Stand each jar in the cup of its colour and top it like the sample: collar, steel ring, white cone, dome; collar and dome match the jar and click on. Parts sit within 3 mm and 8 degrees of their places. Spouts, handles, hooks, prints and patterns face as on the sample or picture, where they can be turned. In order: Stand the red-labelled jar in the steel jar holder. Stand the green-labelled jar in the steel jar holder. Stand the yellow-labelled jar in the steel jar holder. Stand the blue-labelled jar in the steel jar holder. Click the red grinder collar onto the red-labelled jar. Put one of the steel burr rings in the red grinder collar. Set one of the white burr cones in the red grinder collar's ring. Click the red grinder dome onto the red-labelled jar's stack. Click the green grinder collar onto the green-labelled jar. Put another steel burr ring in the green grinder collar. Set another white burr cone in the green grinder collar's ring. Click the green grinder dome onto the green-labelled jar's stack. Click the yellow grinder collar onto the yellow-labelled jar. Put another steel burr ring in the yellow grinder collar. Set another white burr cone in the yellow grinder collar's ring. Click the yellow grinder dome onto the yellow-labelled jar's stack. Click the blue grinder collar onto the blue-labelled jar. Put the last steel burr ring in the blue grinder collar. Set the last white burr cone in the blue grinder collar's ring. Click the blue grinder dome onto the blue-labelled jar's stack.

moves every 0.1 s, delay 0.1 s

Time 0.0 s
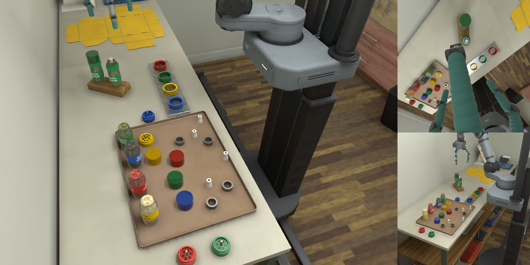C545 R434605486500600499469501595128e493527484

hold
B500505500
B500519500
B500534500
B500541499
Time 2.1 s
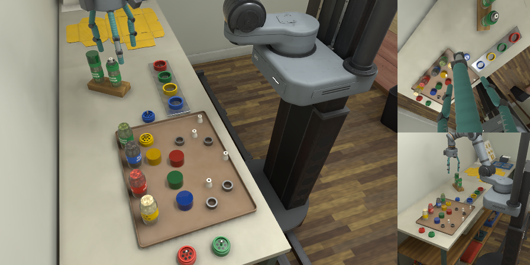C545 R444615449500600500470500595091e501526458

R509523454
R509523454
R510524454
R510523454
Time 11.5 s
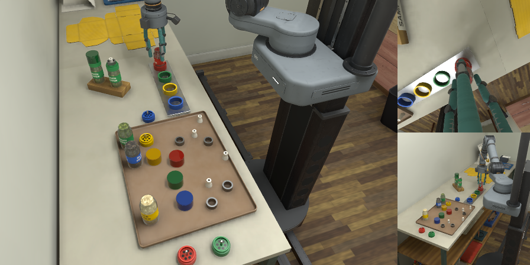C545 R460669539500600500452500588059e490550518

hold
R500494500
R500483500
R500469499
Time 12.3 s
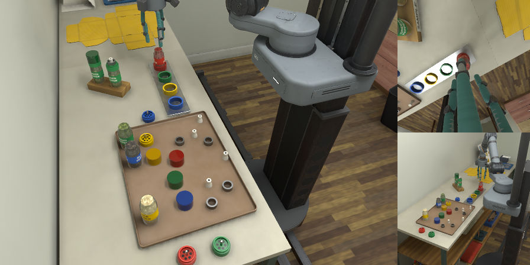C545 R459649536500600500452499588059e497539512

R492485451
R491498445
R491503443
R492505445
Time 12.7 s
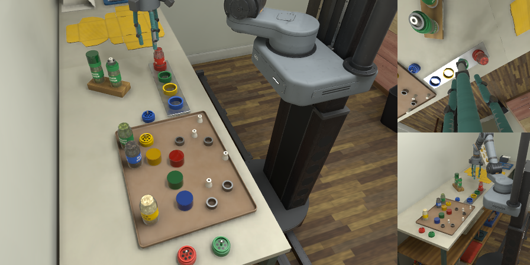C545 R456643515500600500452500588059e498532498

R492506445
R491506444
R491506444
R492505444
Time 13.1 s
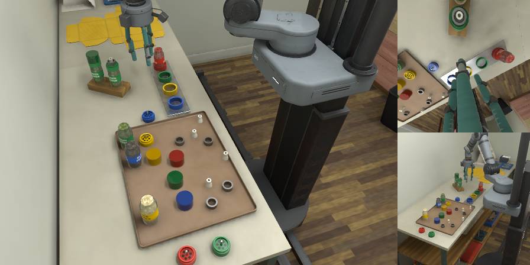C545 R452646488500600501452500588059e494531480

R492505445
R492505446
R491506444
R492506445
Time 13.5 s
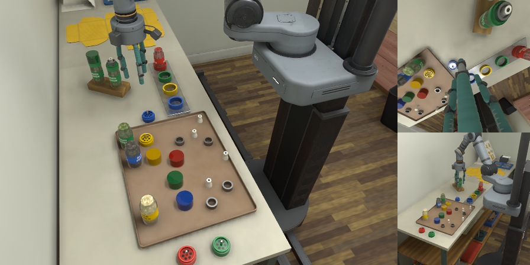C545 R450648467501600500452500588059e491532469

R492506445
R492506446
R491506445
R491509447
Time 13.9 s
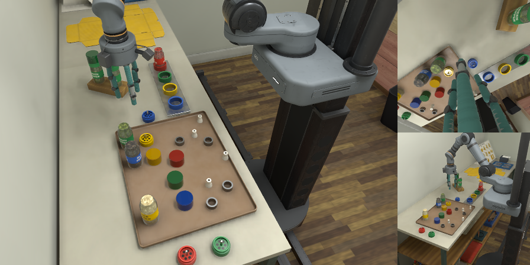C545 R446651443501600501452500588059e488536453

R493513453
R495516464
R497516479
R498512492
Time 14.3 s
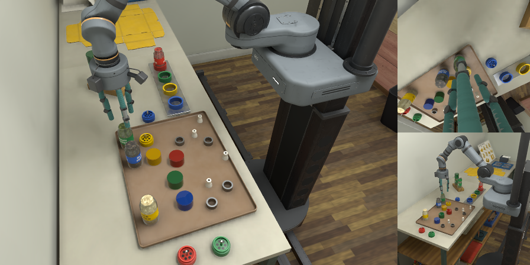C545 R444658424501600501452500588059e483543438

hold
R500501500
hold
hold
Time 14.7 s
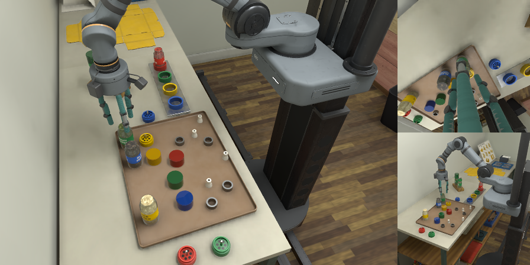C545 R444659424501600500452500588059e483544438

R499500500500500501500
hold
hold
R500503501
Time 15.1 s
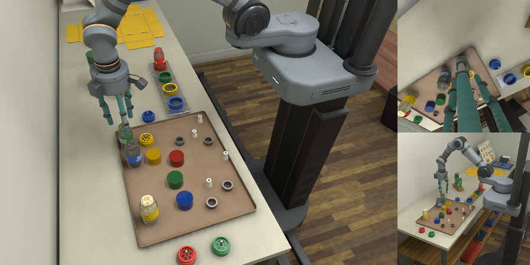C545 R443659424500600500452500588059e483544438

R499508501
R498513501
R499516500
R500516500
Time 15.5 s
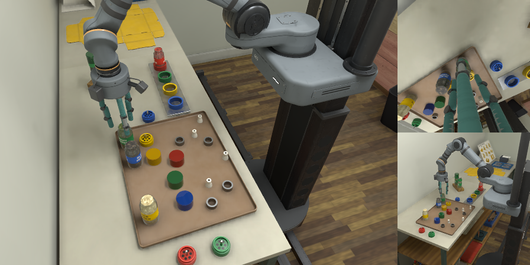C545 R443664424500600500452500588059e481547437

R500516500
R500512500
R500508500
R500504500
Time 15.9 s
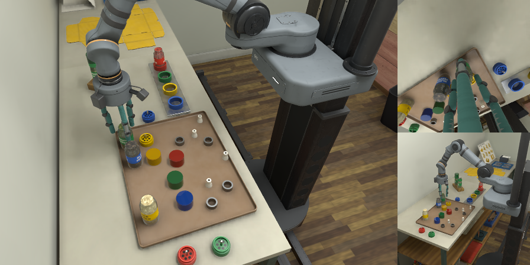C545 R443669424500600500452500588059e479550436

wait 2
R500500500500500500460
R501500500500500500460
R501500500500500500460
R500500500
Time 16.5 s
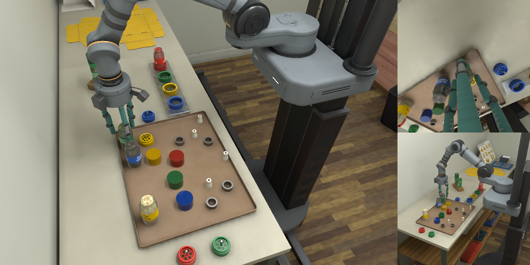C545 R443670424500600500452500588059e478550436

hold
hold
hold
R500500500500500500460
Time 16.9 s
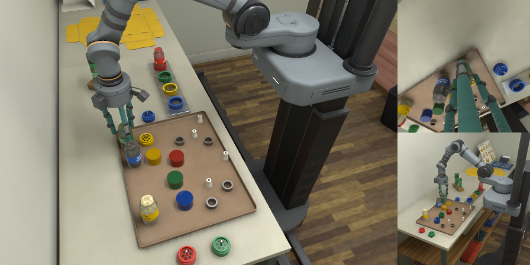C545 R443670424500600500452500588049e478550436

R500500500500500500460
R500500500500500500490
R500499500500500500490
R500493500500500500490
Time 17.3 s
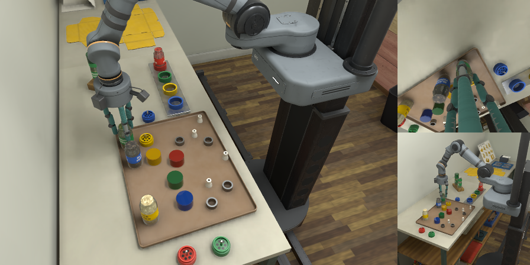C545 R443670424500600500452500588045e478550436

R501485502
R503478511500503500500
R506475523500506500500
R509479536500509499500
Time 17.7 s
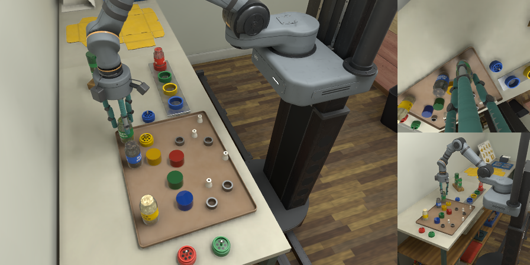C545 R444663427499600500454500589045e481546438

R512485546500511499500
R513491550500511499500
R514493551500511500500
R513495550500511500500
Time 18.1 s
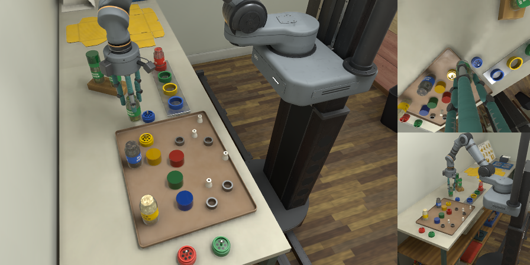C545 R449657447500600500469500595045e485538451

R513497551500512499500
R513499551501512499500
R513499551501511500500
R514499550500511500500
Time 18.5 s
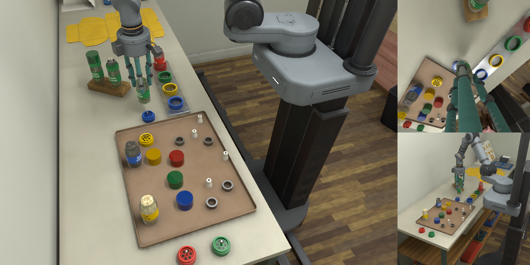C545 R455656471500600500488500599044e489534469

R514499551500511499500
R514500551501511499500
R514501551501511500500
R513503550501511500500
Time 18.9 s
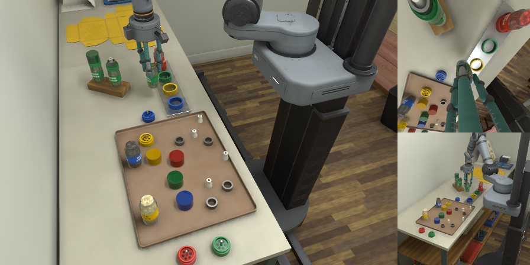C545 R460656491500600500502500600044e492533481

R513504550500511500500
R512506546500511500500
R511508541500509500500
R507510527501506500500
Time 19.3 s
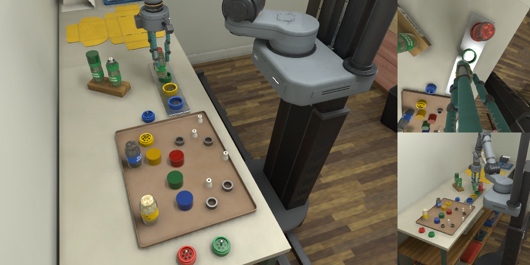C545 R465658512500600499519501598044e494535496

R503510515501504500500
R501506505
hold
hold
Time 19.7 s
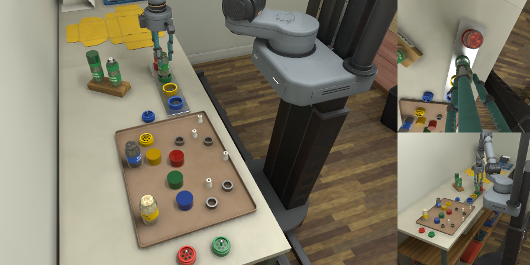C545 R467662518500600500524500597044e494538502

hold
R500500500
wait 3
R500503500
R500507501
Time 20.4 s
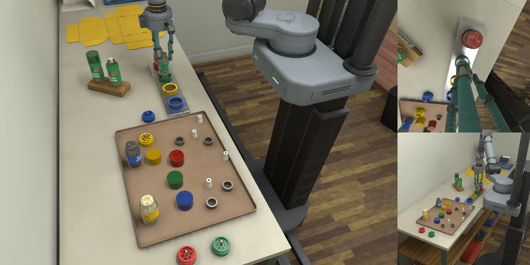C545 R467662518500600500523500597044e493538502

R500509501
R500509500
R500509499
R500509499
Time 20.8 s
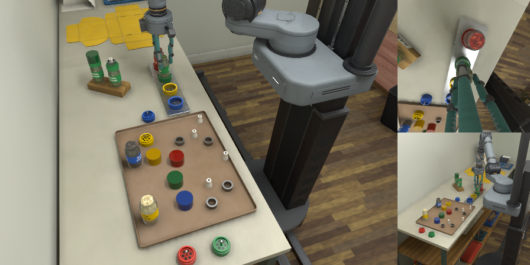C545 R467666518500600500523500597044e492540503

R500508500
R500506500
R500503500
R500501500
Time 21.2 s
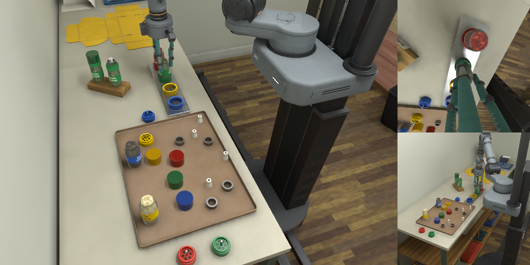C545 R467669518500600500523500597045e490542504

hold
hold
R500501500500500500514
hold
hold
